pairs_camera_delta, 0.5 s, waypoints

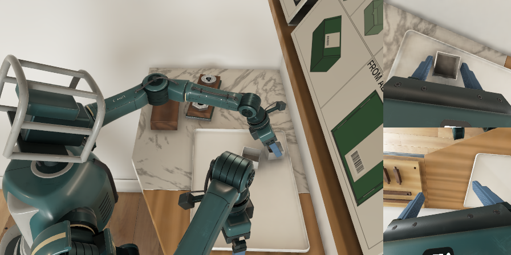R 73 237 861, 0 76 65, -27 -63 73, 110. L 282 62 1384, 50 63 60, 12 63 -76, 65. Base. Camera 986, 0 -76 -65

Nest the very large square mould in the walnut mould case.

R: position x=+0 y=+0 z=+0 | L: position x=+0 y=-1 z=-1 grip=-20
